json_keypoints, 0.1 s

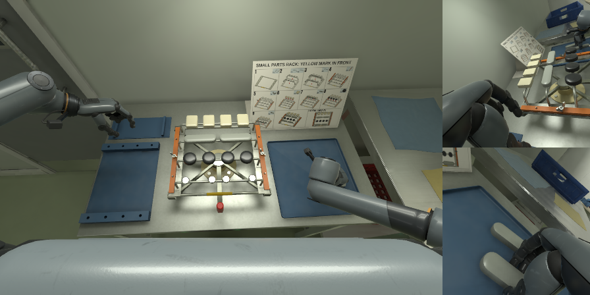R 389 -409 16, 0 0 -100, 21 -98 0, 29, tips 17 23 124, 25 68 125, 6 68 125, -13 40 66. L 493 322 231, -12 -23 -97, -64 76 -11, 24, tips 17 -18 124, 26 -74 125, 6 -44 75, -13 -40 66. Base. Head 0 60. Camera 117 0 752, 50 0 -87, 0 -100 0
{"right": {"points": [389.3, -409.4, 136.5, 384.4, -385.2, 16.6, 394.5, -432.7, 16.4], "thumb": [16.7, 22.9, 124.0], "index": [25.4, 67.9, 124.8], "middle": [5.6, 67.9, 124.9], "ring": [-13.1, 40.4, 66.3]}, "left": {"points": [507.1, 350.1, 346.9, 479.1, 338.8, 228.6, 507.4, 305.2, 233.4], "thumb": [16.9, -18.5, 123.9], "index": [26.0, -74.5, 125.0], "middle": [5.6, -43.9, 74.9], "ring": [-13.1, -40.0, 66.4]}, "base": [0.0, 0.0, 0.000], "head": [-0.002, 1.046]}

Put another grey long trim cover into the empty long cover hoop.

{"right": {"points": [388.9, -409.5, 134.7, 385.2, -392.9, 14.8, 392.0, -425.2, 14.7], "thumb": [17.7, 31.5, 122.1], "index": [25.4, 63.9, 123.8], "middle": [5.6, 63.9, 122.9], "ring": [-13.1, 40.4, 63.4]}, "left": {"points": [507.4, 349.9, 346.8, 479.4, 338.7, 228.6, 507.6, 305.0, 233.4], "thumb": [16.5, -17.7, 123.7], "index": [26.0, -74.5, 124.9], "middle": [5.6, -43.9, 74.8], "ring": [-13.3, -40.5, 66.5]}, "base": [0.0, -0.1, 0.000], "head": [-0.001, 1.046]}
